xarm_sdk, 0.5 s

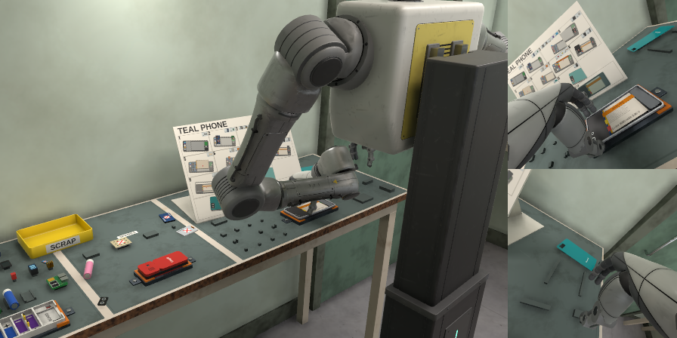R 446 -471 93, -1 0 -100, 97 -25 -1, 63, tips 12 11 134, 26 91 136, 7 91 136, -11 43 72. L 388 -107 47, 14 -1 -99, -99 3 -14, 56, tips 13 -15 134, 25 -87 135, 7 -87 135, -11 -43 71. Base. Camera -518 901 697, 69 -62 -37, -66 -75 2
right.set_servo_cartesian([446.4, -470.6, 93.0, -179.4, 0.0, 75.7])
right.set_gripper_position(519)
right.move_thumb(12.2, 11.4, 133.9)
right.move_index(25.6, 91.1, 135.7)
right.move_middle(6.6, 90.8, 135.8)
right.move_ring(-10.7, 43.3, 71.7)
left.set_servo_cartesian([388.2, -107.1, 46.6, -171.9, -0.1, -91.7])
left.set_gripper_position(459)
left.move_thumb(12.7, -14.7, 134.2)
left.move_index(25.4, -86.7, 135.3)
left.move_middle(6.7, -86.9, 135.4)
left.move_ring(-11.0, -43.5, 71.1)
base.move(0.0, 0.0, 0.0)

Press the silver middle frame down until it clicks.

right.set_servo_cartesian([446.4, -470.5, 93.0, -179.4, 0.0, 75.7])
right.move_thumb(12.1, 11.2, 133.9)
right.move_index(25.7, 90.9, 135.7)
right.move_middle(6.6, 90.7, 135.9)
right.move_ring(-10.7, 43.4, 71.9)
left.set_servo_cartesian([399.0, -134.4, 54.8, -178.3, 0.0, -91.7])
left.move_thumb(11.7, -14.6, 134.1)
left.move_index(24.9, -86.6, 135.3)
left.move_middle(6.9, -86.3, 135.5)
left.move_ring(-11.1, -43.6, 70.6)
base.move(0.1, 0.0, 0.0)
